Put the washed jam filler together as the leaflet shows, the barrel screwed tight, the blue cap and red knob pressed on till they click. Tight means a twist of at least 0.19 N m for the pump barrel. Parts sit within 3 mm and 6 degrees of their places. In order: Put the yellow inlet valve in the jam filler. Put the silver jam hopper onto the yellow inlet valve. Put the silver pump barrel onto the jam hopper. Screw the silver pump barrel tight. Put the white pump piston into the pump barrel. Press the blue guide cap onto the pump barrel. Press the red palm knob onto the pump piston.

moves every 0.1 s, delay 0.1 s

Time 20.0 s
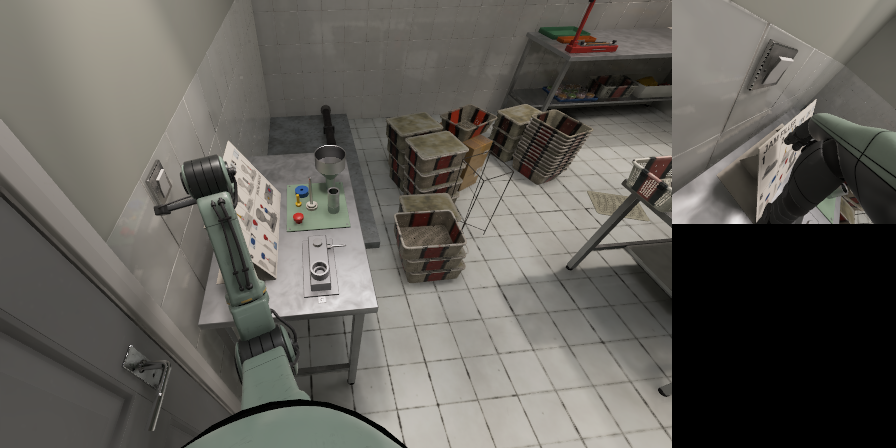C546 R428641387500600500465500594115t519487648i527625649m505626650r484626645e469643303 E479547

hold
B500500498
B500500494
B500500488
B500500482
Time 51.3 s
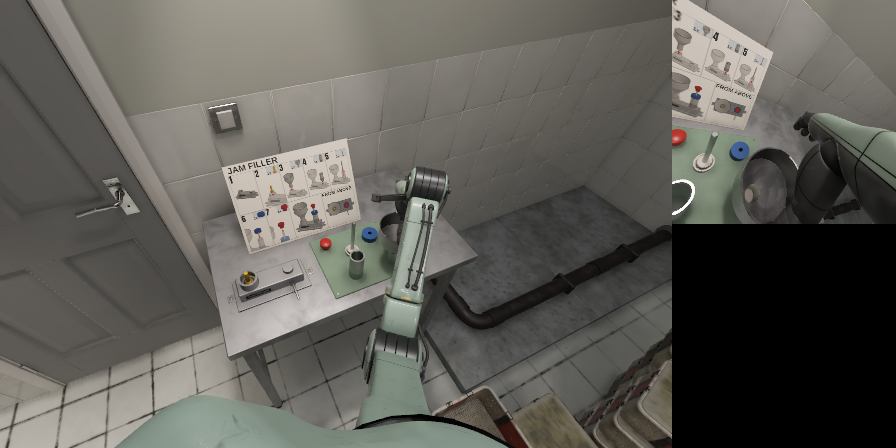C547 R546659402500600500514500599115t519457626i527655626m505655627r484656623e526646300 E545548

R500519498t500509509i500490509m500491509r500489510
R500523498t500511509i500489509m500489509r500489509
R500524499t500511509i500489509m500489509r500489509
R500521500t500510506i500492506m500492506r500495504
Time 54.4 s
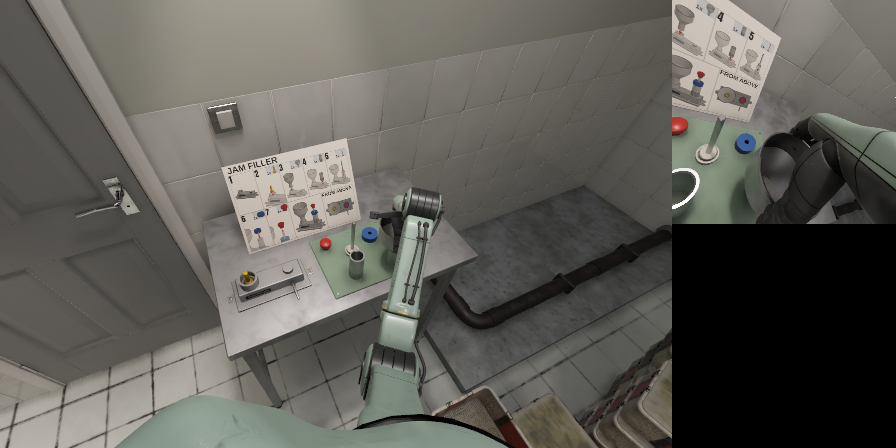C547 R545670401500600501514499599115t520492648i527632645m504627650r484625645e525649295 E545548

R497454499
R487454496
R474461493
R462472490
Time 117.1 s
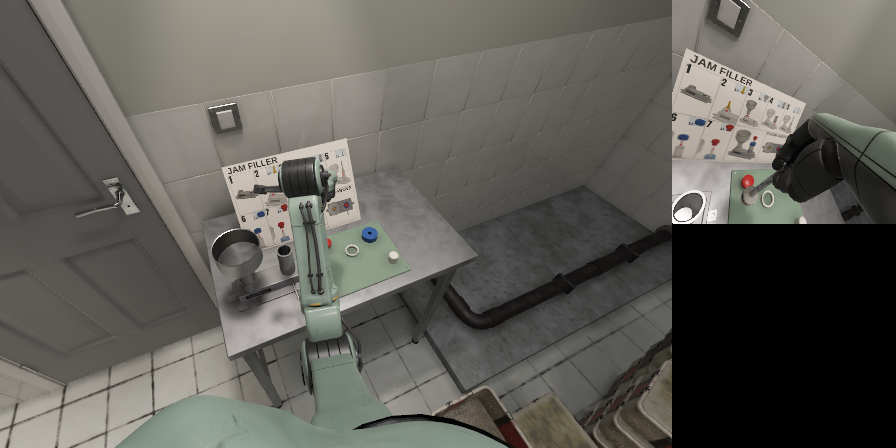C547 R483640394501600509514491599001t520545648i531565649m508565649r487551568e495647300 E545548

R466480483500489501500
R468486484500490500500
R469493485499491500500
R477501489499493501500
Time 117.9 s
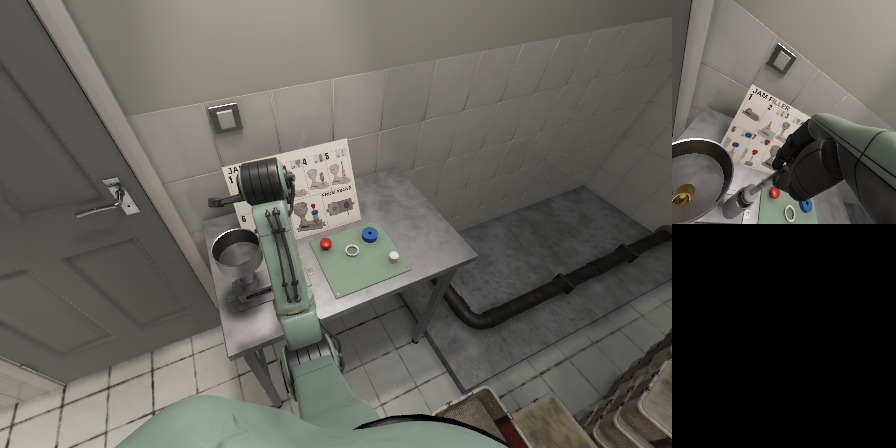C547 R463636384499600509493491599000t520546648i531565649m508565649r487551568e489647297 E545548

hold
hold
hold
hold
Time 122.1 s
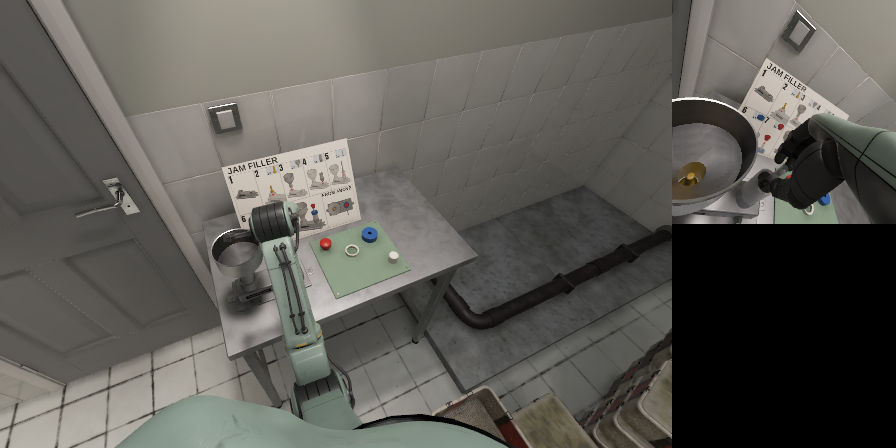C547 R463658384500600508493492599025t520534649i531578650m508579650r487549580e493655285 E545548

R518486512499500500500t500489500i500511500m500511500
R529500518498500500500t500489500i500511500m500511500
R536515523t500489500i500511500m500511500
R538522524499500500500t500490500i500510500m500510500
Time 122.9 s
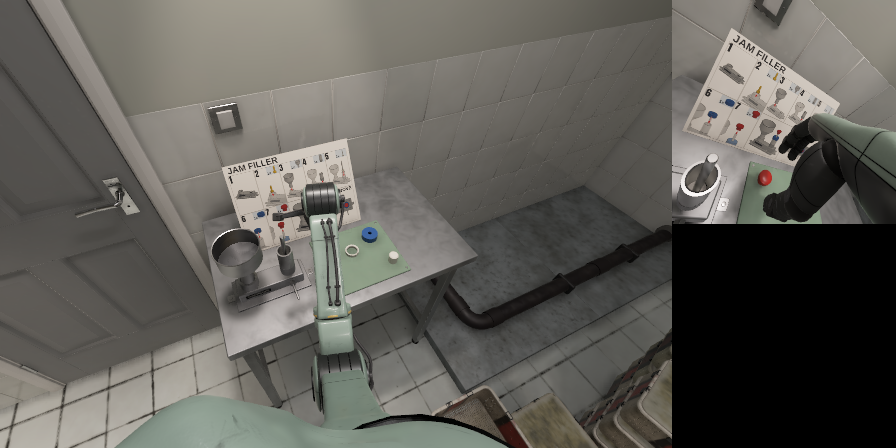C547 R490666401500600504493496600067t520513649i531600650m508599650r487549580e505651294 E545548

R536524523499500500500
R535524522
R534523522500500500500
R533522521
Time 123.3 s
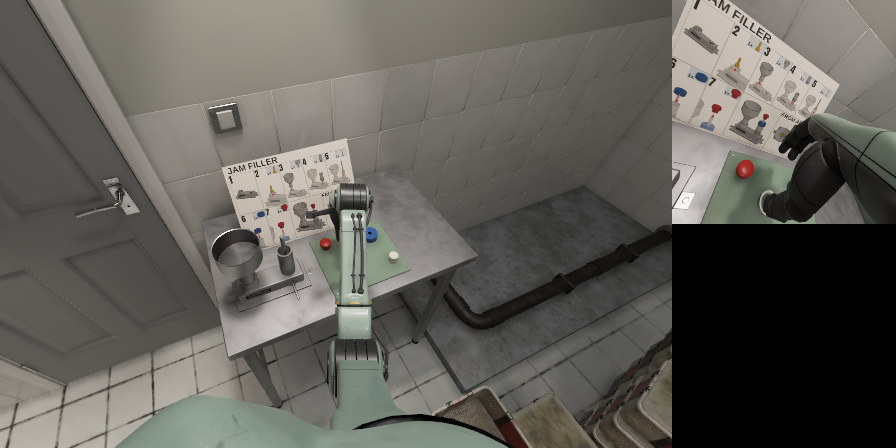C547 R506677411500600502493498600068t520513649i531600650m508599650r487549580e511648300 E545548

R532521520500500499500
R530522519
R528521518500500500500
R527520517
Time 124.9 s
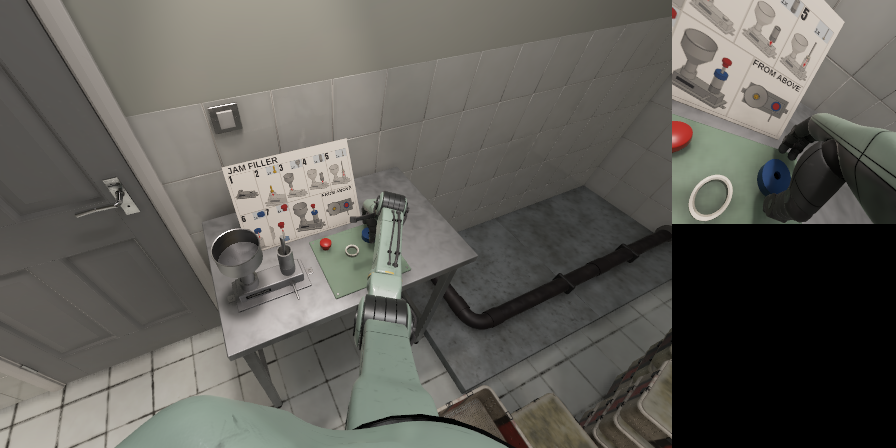C547 R529701427500600499493500600068t520513649i531600650m508599650r487549580e522636313 E545548

R500511500
R500505500
hold
hold
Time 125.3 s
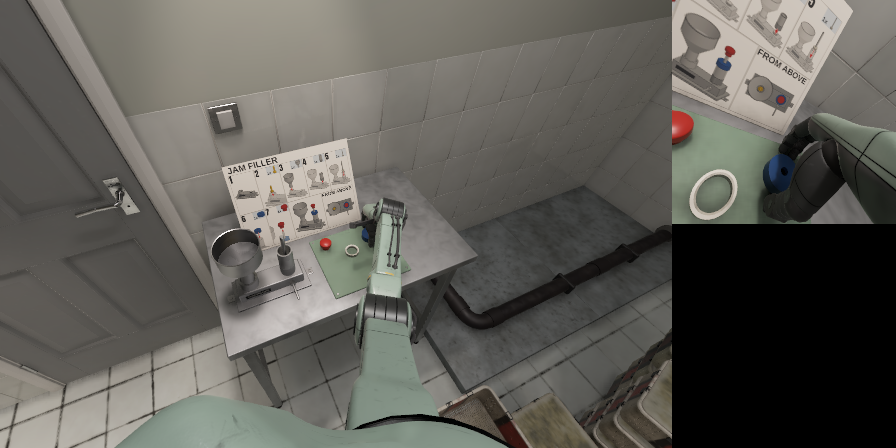C547 R529705427500600500493500600068t520513649i531600650m508599650r487549580e522636313 E545548

Rt500506500i500497500m500496500
Rt500507500i500495500m500495500
Rm500495500
Rt500504500i500495500m500495500
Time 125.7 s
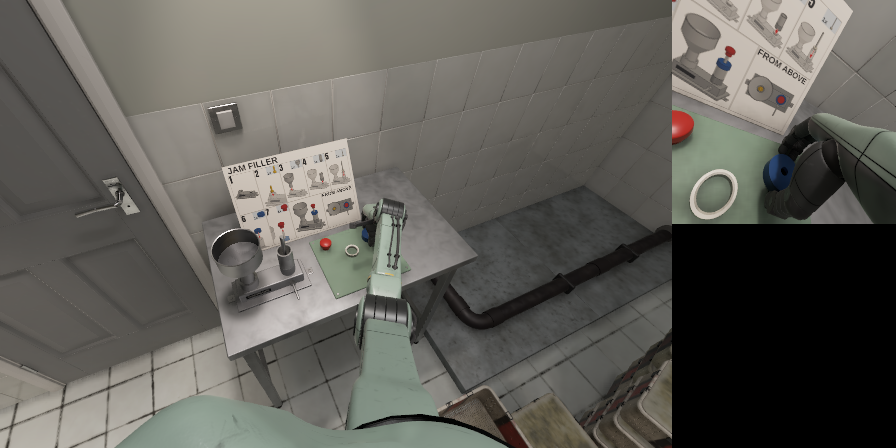C547 R529705427500600500493500600057t520519649i531596650m508595650r487549580e522636313 E545548

Rt500503500i500495500m500495500
Rt500503500i500495500m500495500
Rt500504500i500494500m500495500
Rt500499500i500494500m500500499
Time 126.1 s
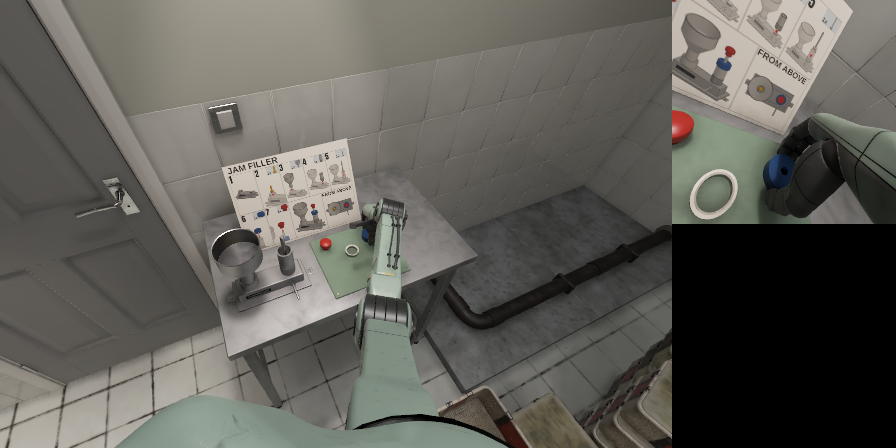C547 R529705427500600500493500600050t520520649i531590650m508591650r487549580e522636313 E545548

Rt500501500i500499500m500499500
Rt500513498i499495499m500494498r500500498
Rt502526495i498490498m500488497r500500496
Rt503533491i498484496m500484495
R500495500t503532492r500500497
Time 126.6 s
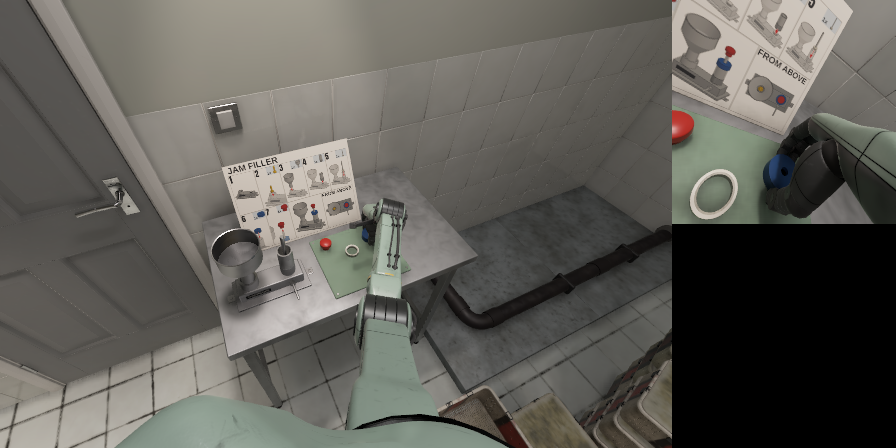C547 R529705427500600500493500600047t520522649i531588650m508589650r487549577e522636313 E545548

R499486499t502532492i498483496m500483495r500500497
R494475496r500500497
R486467491r500500497
R479463487r500501497
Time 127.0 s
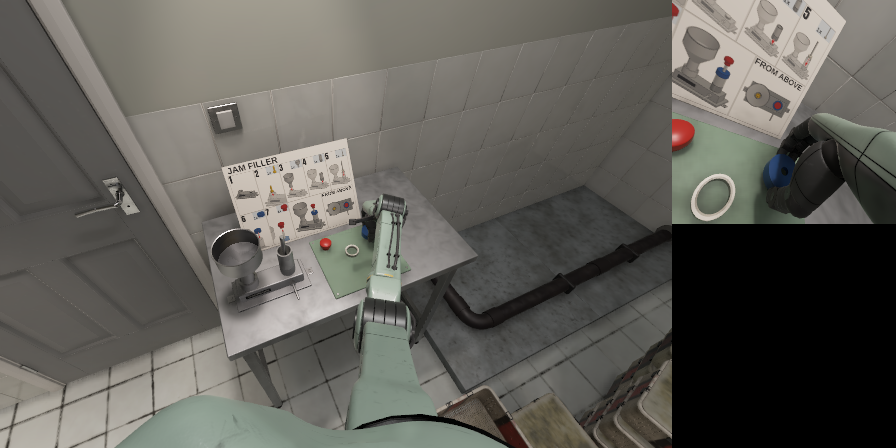C547 R527697425500600501493499600047t520522649i531588650m508589650r487549573e520639309 E545548

R472463483
R468465480r500501497
R466468479
R465469478
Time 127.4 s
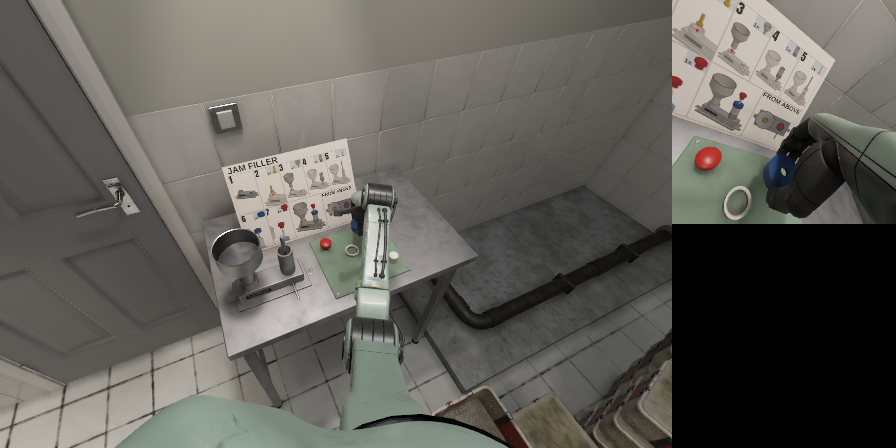C547 R515681418500600501494499600047t520522649i531588650m508589650r487550570e514645303 E545548

R463470477r500501498
R462471477
R462473477
R463474477
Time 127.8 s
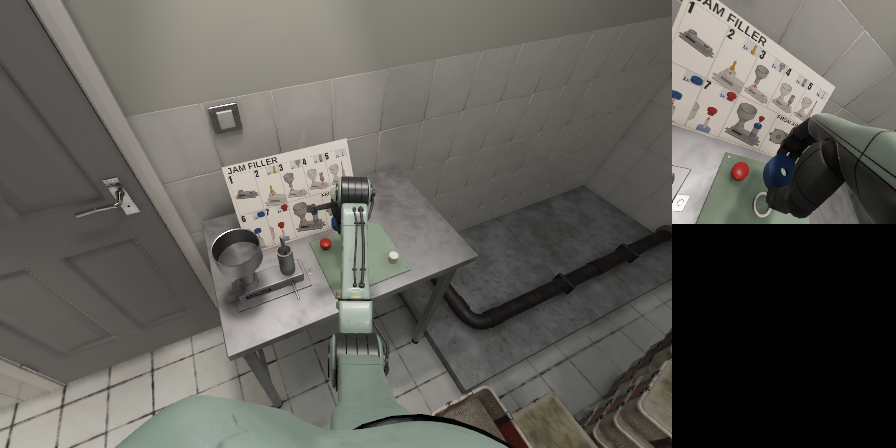C547 R501669409500600501494499600047t520522649i531588650m508589650r487551567e508648300 E545548

R464474478
R464476478
R465477478
R466479479
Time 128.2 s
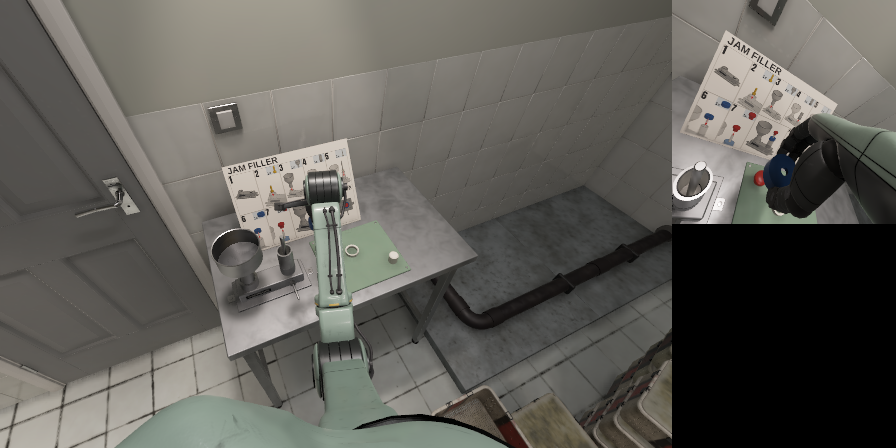C547 R483657397500600501494499600047t520522649i531588650m508589650r487551567e499649297 E545548

R466481480
R467485480
R469490481
R475497484
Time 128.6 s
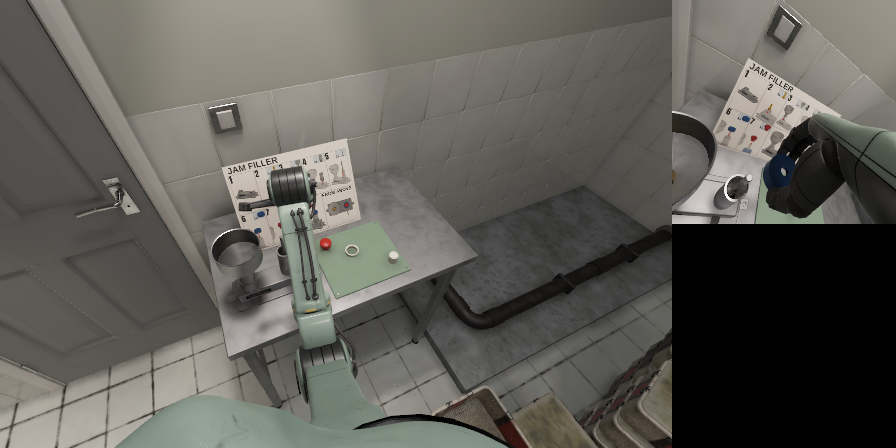C547 R469649388500600501494499600047t520522649i531588650m508589650r487551567e492649296 E545548

R486507491
R495511497
R499507500
hold
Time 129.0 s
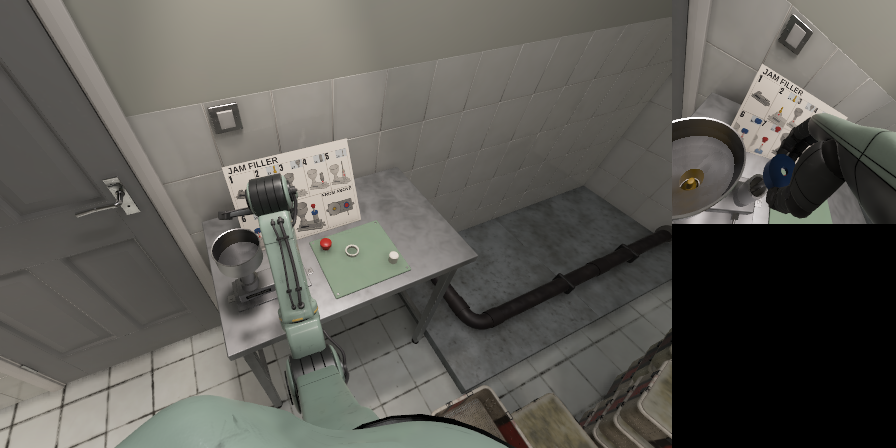C547 R463652385500600500493500600047t520522649i531588650m508589650r487551567e491650293 E545548

hold
hold
hold
hold
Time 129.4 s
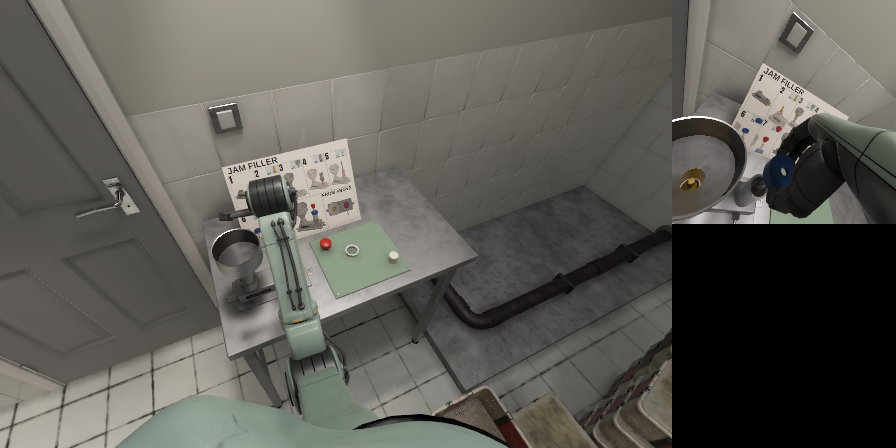C547 R463652385500600500493500600047t520522649i531588650m508589650r487551567e491650293 E545548

hold
R500506499499500501500
R499513499
R500515500499500501500
R500513500
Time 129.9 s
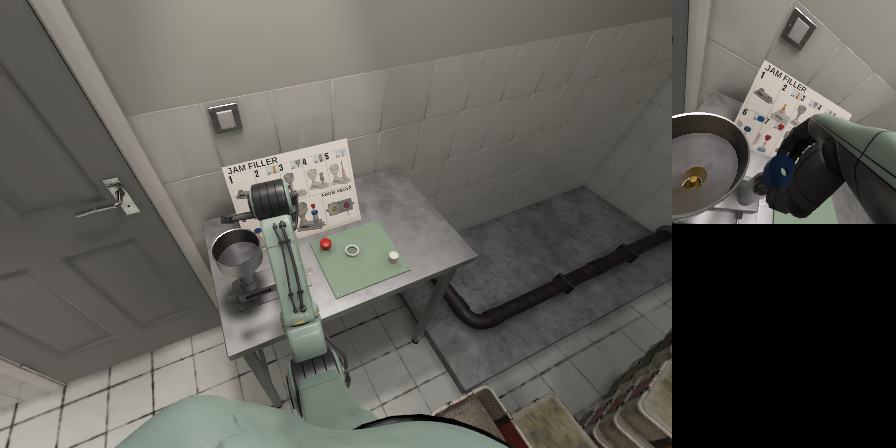C547 R463656385499600499493501600047t520522649i531588650m508589650r487551567e492652291 E545548

R500513500
R500516499
R500521499
R500524500
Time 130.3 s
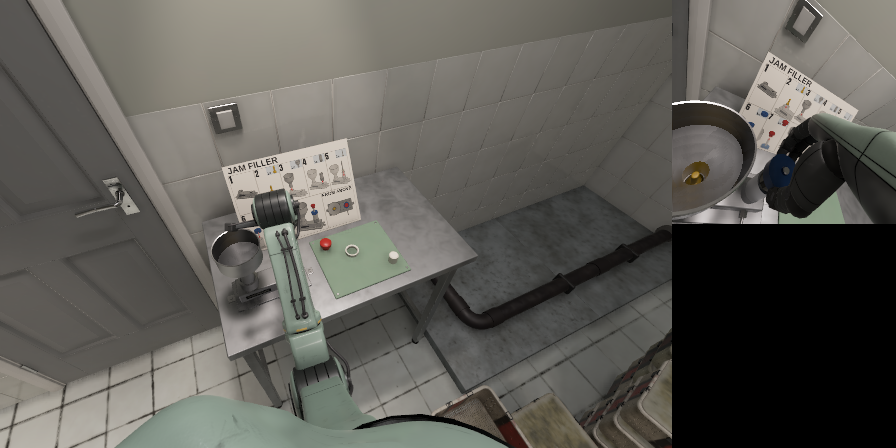C547 R463664385499600498493501600047t520522649i531588650m508589650r487551567e493654288 E545548

R500520500
R500515500
R500511500t503533491m499483495r500501500
R500510499
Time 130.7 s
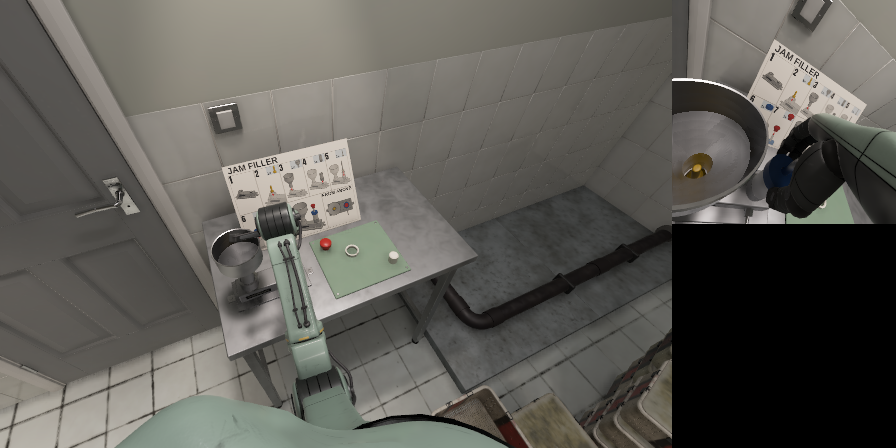C547 R463671385498600499493501600047t520522649i531588650m508589650r487551567e494656285 E545548

R500510499
R500509500
R500511500
R500514500
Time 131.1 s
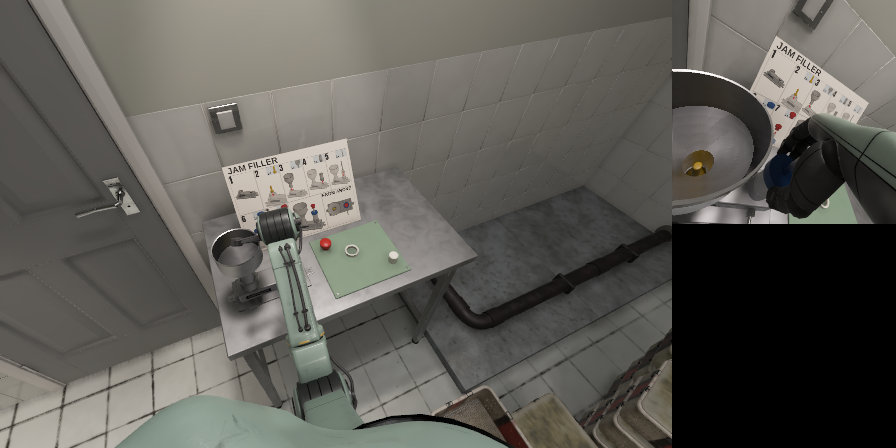C547 R462674386498600500493500600046t520523648i531588650m507588649r487552567e494656284 E545548

R500513499
hold
R500509499
R500505499
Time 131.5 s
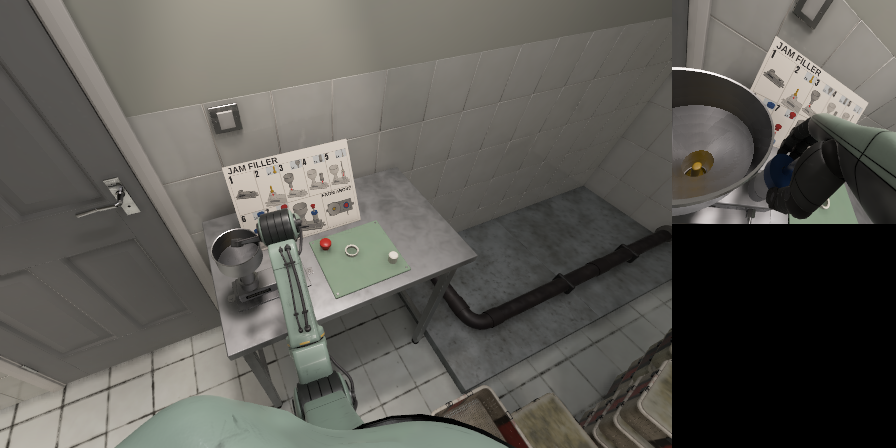C547 R462674386498600500493500600046t520522648i531587650m507588649r487552567e494656284 E545548

R500501499
R501498499
R500496499
R500495499
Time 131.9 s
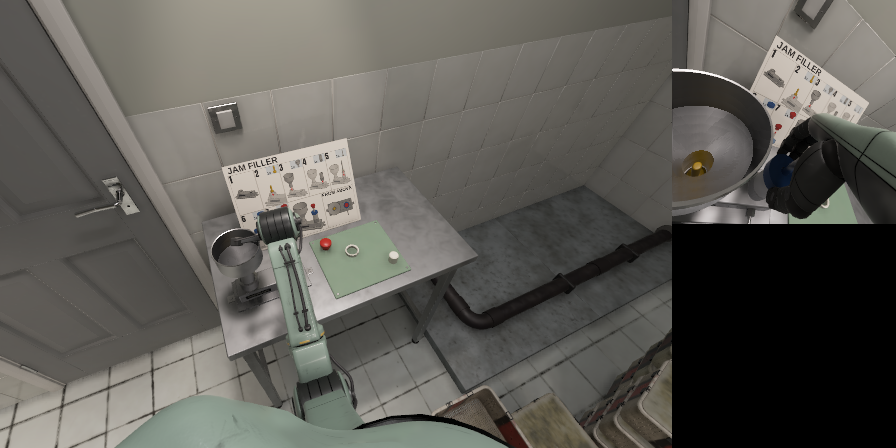C547 R463673385498600499493501600046t520522648i531588650m507589649r487552567e495656283 E545548

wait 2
Rt501517497i499491499m500492498
Rt500500499i500499500m500499500
Rt500499500i500501500m500501500
hold
Rt500499500i500500499m500500499
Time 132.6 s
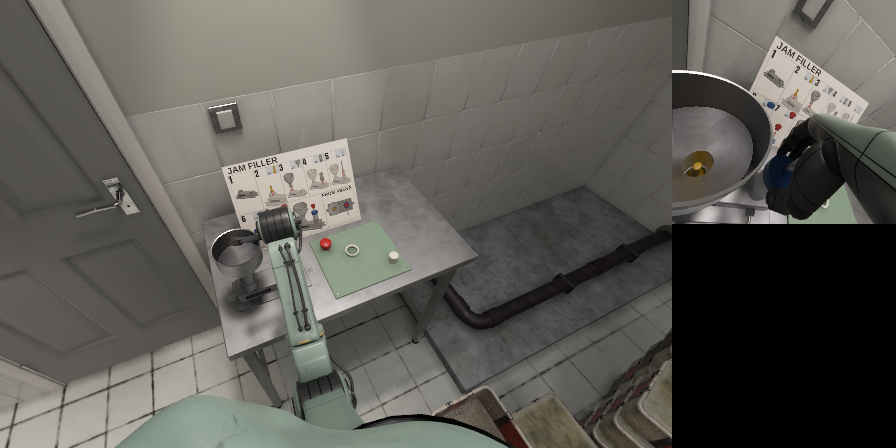C547 R463672385498600499493501600051t520520648i531590650m507591650r487552567e494656284 E545548

Ri500501500m500500499
Rt500495500i500505500m500504500r500500501
Rt500494500i500508500m500507500r500498505
Rt500496500i500505500m501506500r500499506
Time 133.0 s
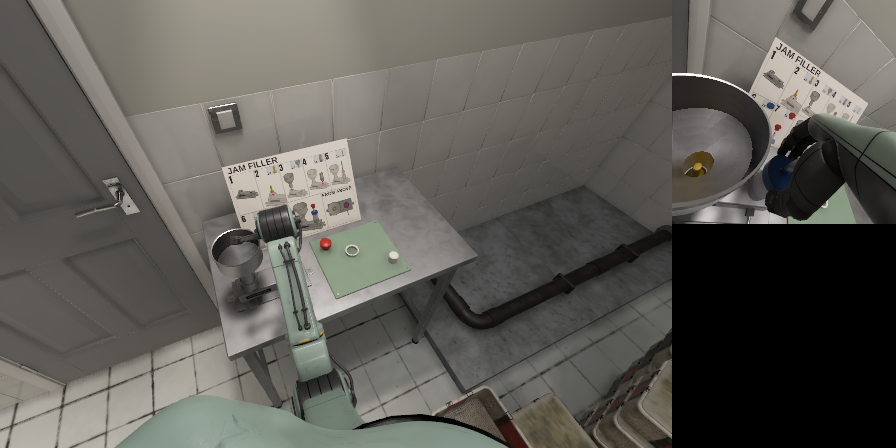C547 R463672385498600499493501600059t520517648i531595650m507595650r487551569e494656284 E545548

Rm501502500r500499506
Rr500499506
Rr500498505
Rr500498504
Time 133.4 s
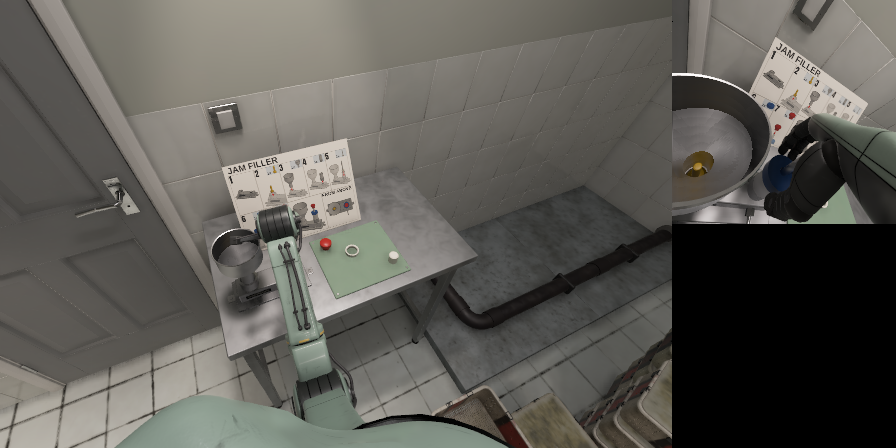C547 R463672385498600499493501600063t520515648i531597650m508597650r487549577e494656284 E545548

Rr500499503
hold
R500494500
R500484500
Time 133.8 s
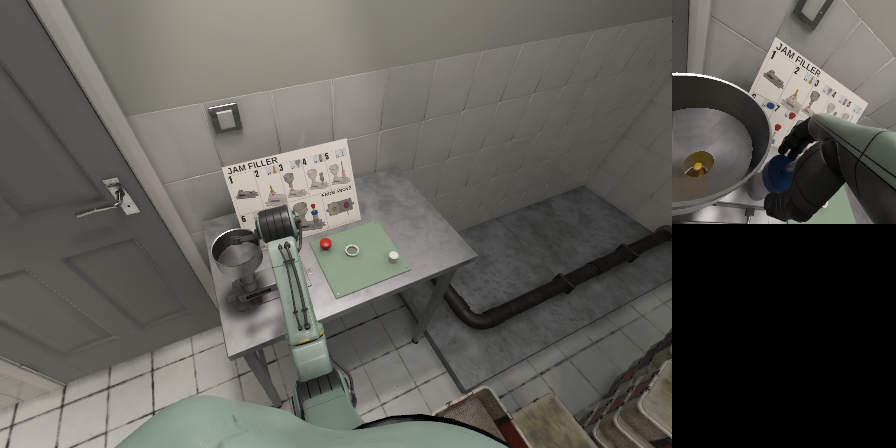C547 R463671385498600499493501600063t520515648i531597650m508597650r487548580e494656285 E545548

R500471500
R501458500
R508462508
R520482521
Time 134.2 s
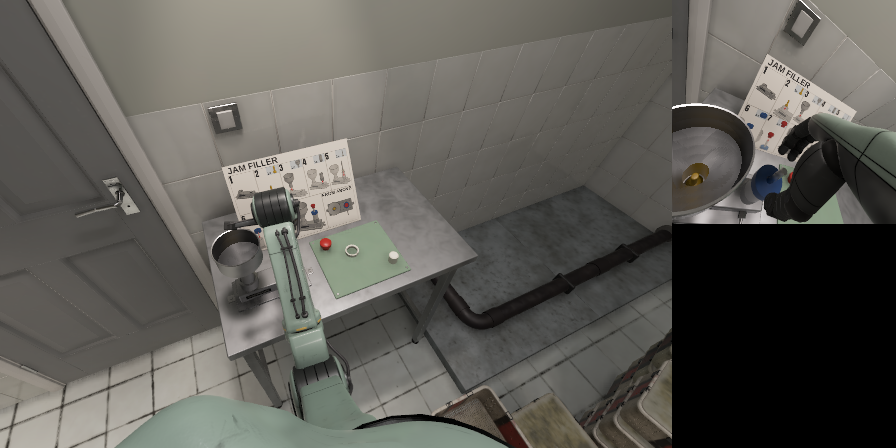C547 R464656386498600499493501600062t520515648i531597650m508597650r487548580e493651292 E545548

R529502531500499500500
R533516535500498500500
R533522534
R531525531501499499500
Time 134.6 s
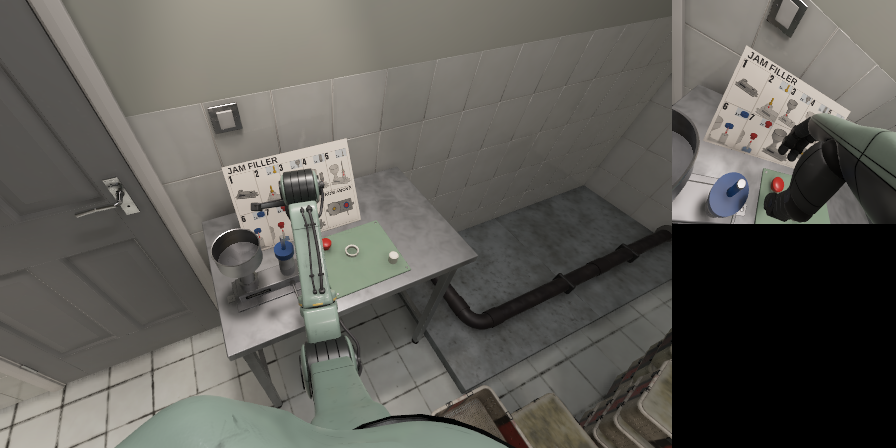C547 R478661400499600498491502600062t520515648i531597650m508597650r487548580e498647299 E545548

R528528528502499499500
R523531524
R519532519
R514534514
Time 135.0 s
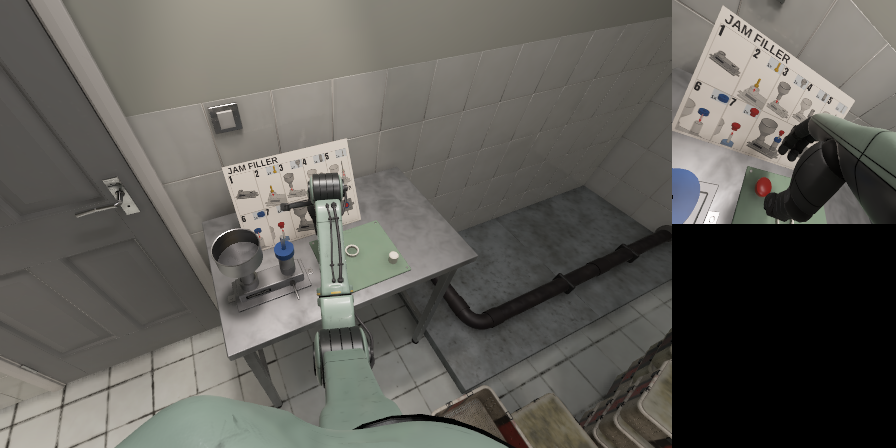C547 R488674412499600498490502600062t520515648i531597650m508597650r487548580e503646302 E545548

R509534509
R505533505
R502530502501499499500
R500525500
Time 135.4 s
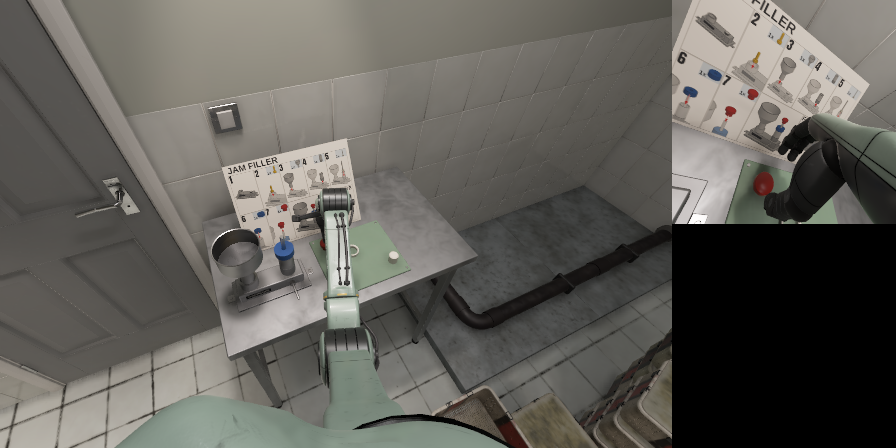C547 R491689415500600499490501599062t520515648i531597650m508597650r487548580e505647301 E545548

R500516499501500500500
R500507499
hold
hold
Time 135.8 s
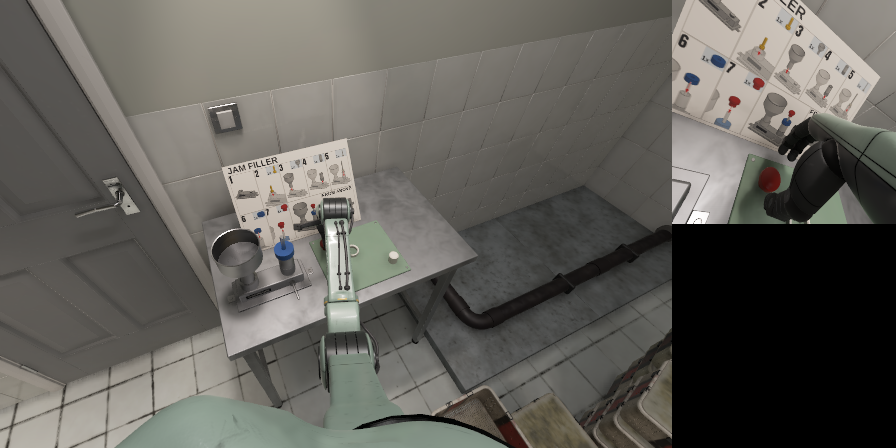C547 R491693415500600500490500599062t520515648i531597650m508597650r487548580e505647300 E545548

R499509500t500502500i500498500m500498500
R499519501501500500500t500505500i500495500m500495500
R499521500t500501500i500499500m500499500
R500517500t500508500i499496500m500497500r500500499
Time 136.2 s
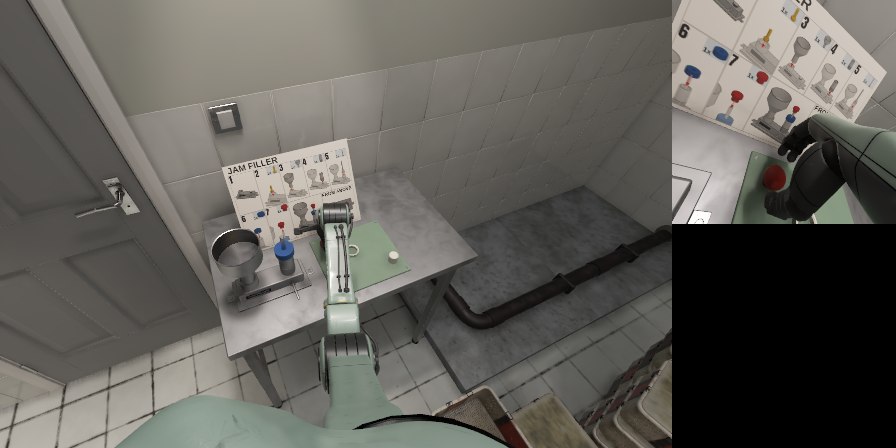C547 R491699415500600500490500599056t520518648i531593650m508594650r487548580e505648299 E545548

R500510500t500500501i500498500r500501500
Rt500501500i500498500m500499500r500501500
R500500500t500509499i500494499m500494499r500500498
Rt500501500i500500499m500499500r500499500
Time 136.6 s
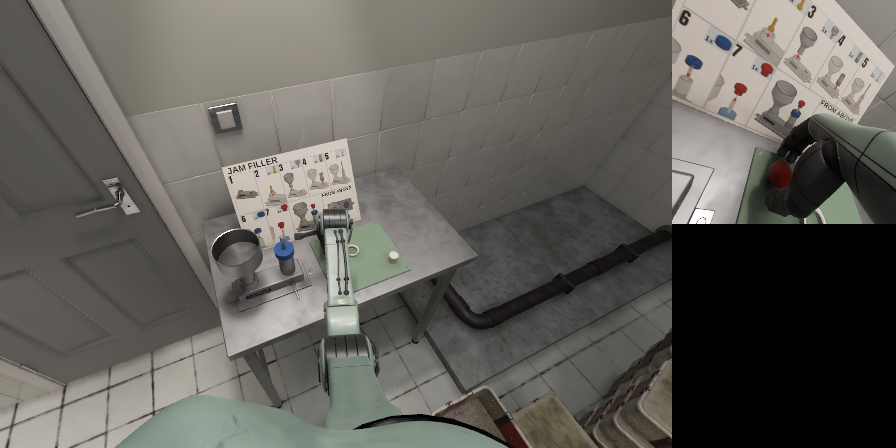C547 R491702415500600500490500599050t520522648i531590650m508591650r487549579e505648299 E545548

Ri500499500m500499500
Rt500500501i500498501m500498501
Rt500504500m500496500
Rt500505500i500495500m500495500
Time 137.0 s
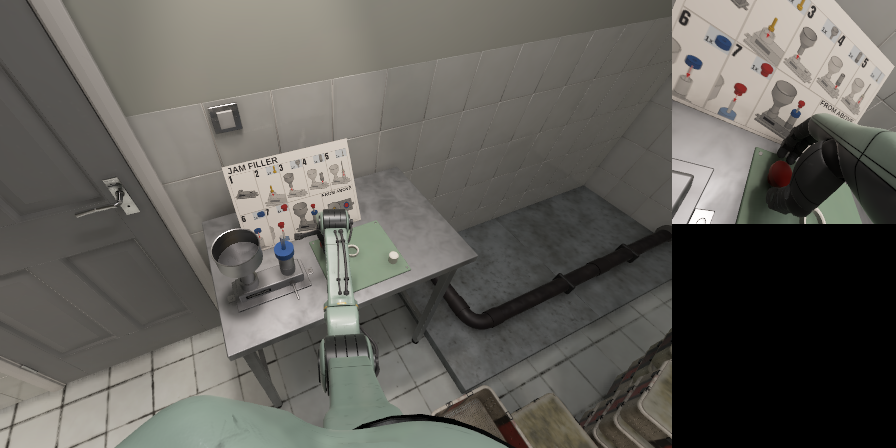C547 R491702415500600500490500599044t520524649i531587650m508588650r487548580e505648299 E545548

Rt500505500i500494500m500495500
Rt500504500i500494500m500495500
Rt500504500i500495500m500495500
Rt499501500i500494500m500495500
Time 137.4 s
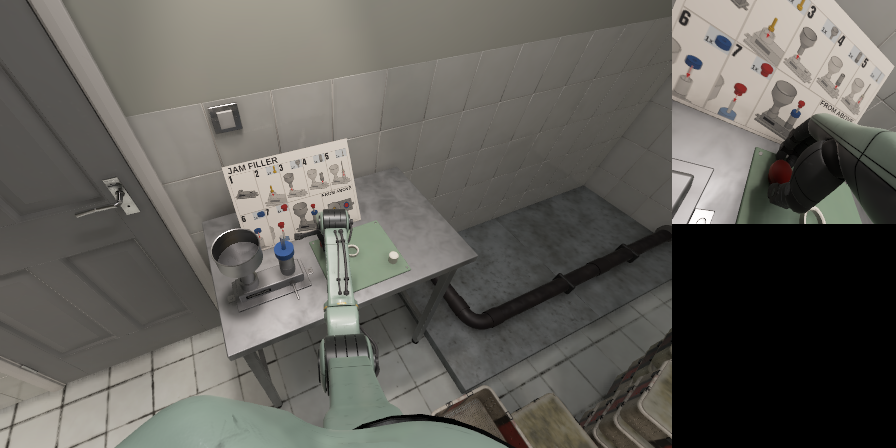C547 R491702415500600500490500599034t520528649i531581650m508582650r487548580e505648299 E545548

Rt500505499i500497499m500498499
Rt501518495i499492497m500493497r500501497
Rt503530491i498488496m499489495r500500496
Rt503532490i498485496m499486495
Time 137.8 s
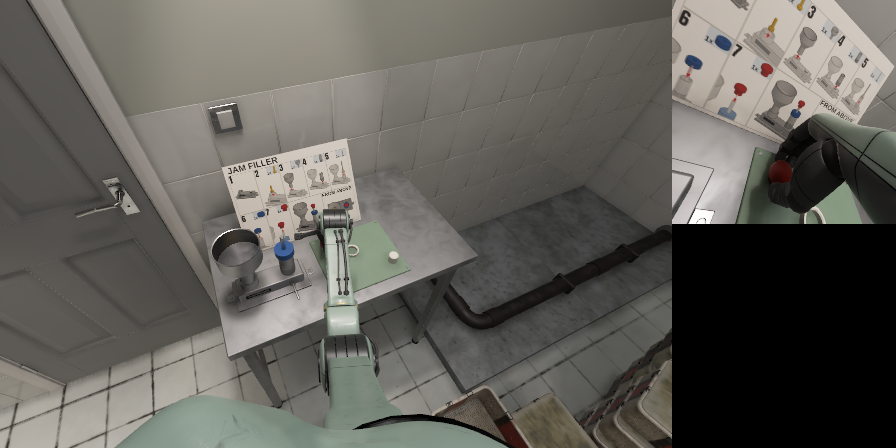C547 R491702415500600500490500599030t520531648i531580650m508581650r487549577e505648299 E545548

R500498500m499485494r500500497
R500490500i498484495r500500497
R500480499r500500497
R498467497r500501497
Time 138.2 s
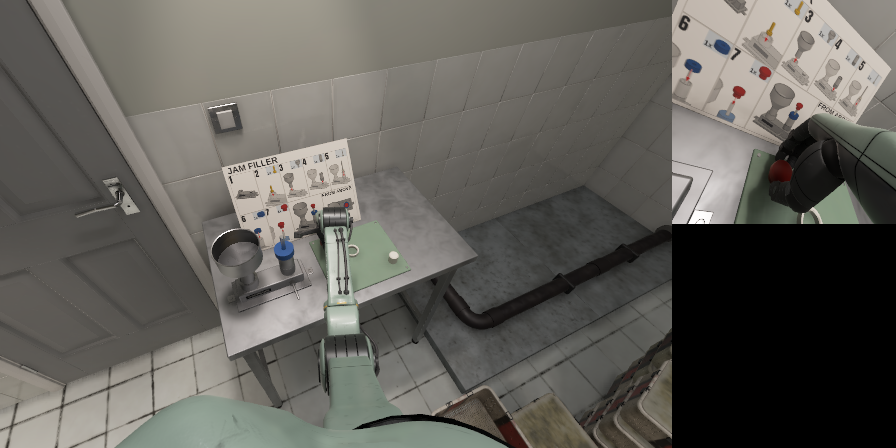C547 R491697415500600501490499599030t519531648i531579650m508581649r487548573e505648299 E545548

R496458495t504531490r500501497
R492453492
R488453488499499500500m500486495r500501497
R484455483
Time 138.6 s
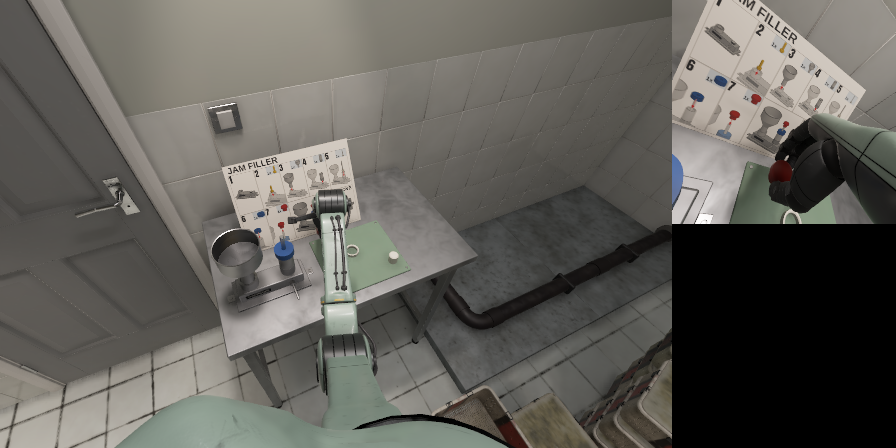C547 R488680412500600501490499599030t519531648i531579650m508581649r487549570e504648299 E545548

R480458479499499500500
R476462475499498500500r500502499
R474466473
R473470472499499500500
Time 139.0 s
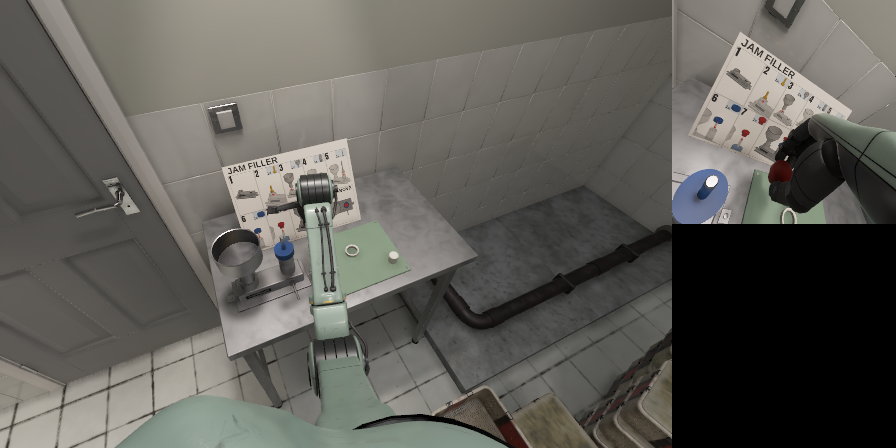C547 R478660400500600501488499599030t519531648i531579650m508581649r487552568e499649298 E545548

R473473472499498500500
R474476473
R477479475498499500500
R482488481498499500500
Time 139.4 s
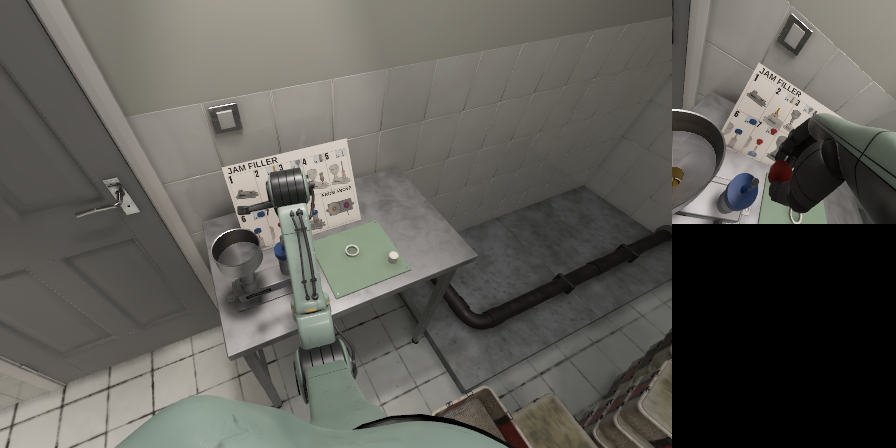C547 R466650389500600501486499599030t519531648i531579650m508581649r487552568e493649296 E545548

R489496488499499500500
R494500494
hold
hold
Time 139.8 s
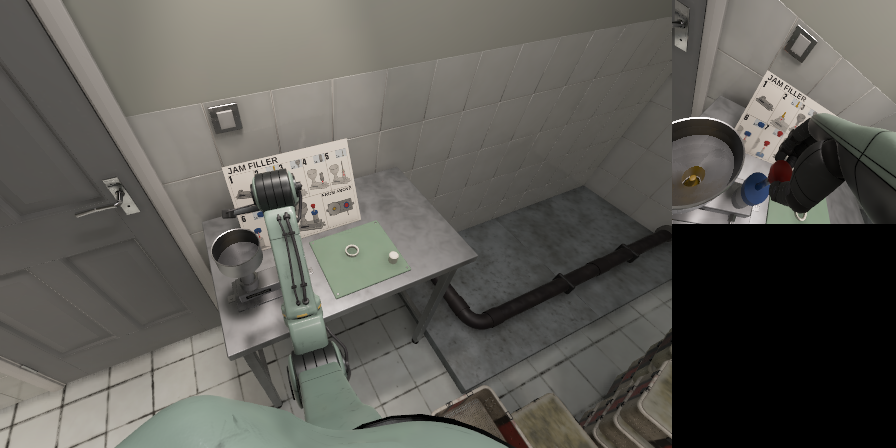C547 R463649385500600501485499599030t519531648i531579650m508581649r487552568e492649295 E545548

hold
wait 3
R500504499
R499508499500500501500
R499509499
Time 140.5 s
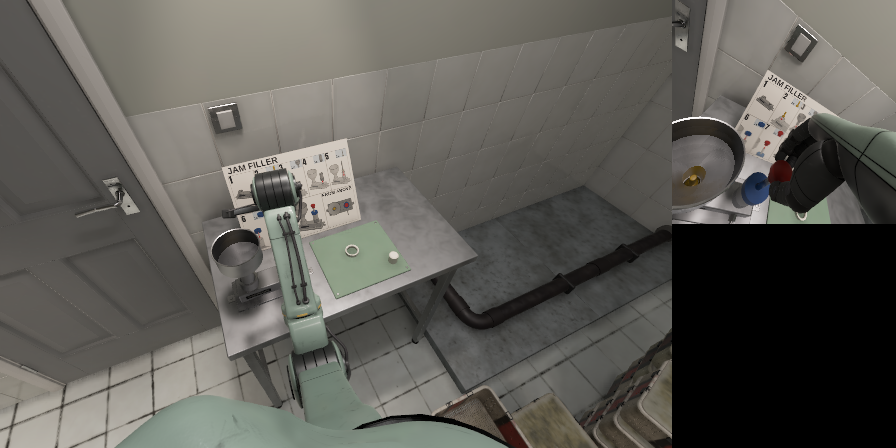C547 R463650385500600500485500599030t519531648i531579650m508581649r487552568e492650294 E545548

R500508500
R500508500
R500508499
R500508499
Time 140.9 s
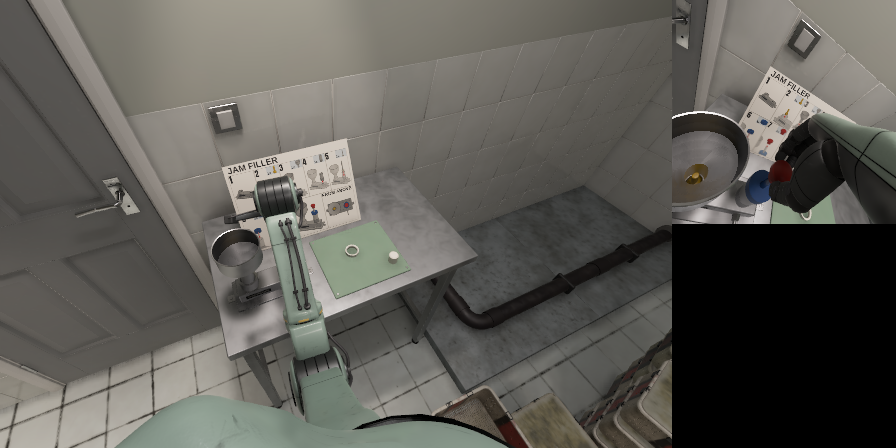C547 R463654385499600500485500599030t519531648i531579650m508581649r487552568e493651292 E545548

R500509500
R501510500
R501514500
R500518500t505531490
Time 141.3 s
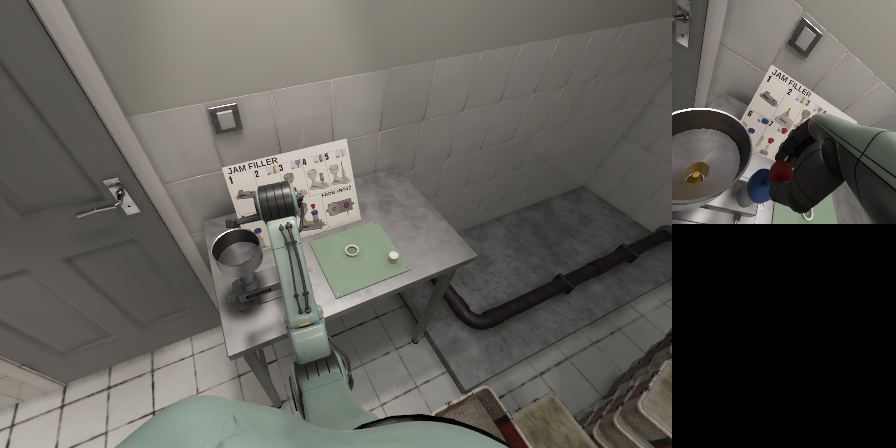C547 R463655386499600501485498599029t519531648i531579650m508581649r487552568e493652292 E545548

R500519500t503531490
R500520500
R500519501
R500515501
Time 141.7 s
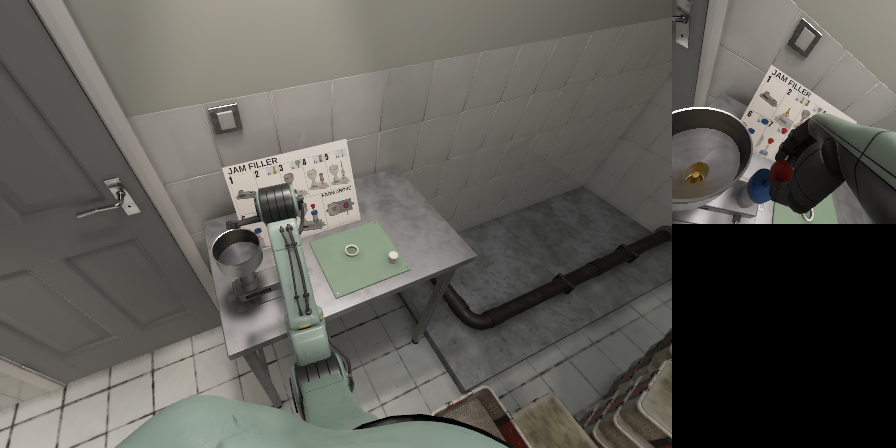C547 R462656386498600502485498599029t519531648i531579649m508581649r487552568e493652292 E545548

R501510500
R501506500
R500502501
R500502500
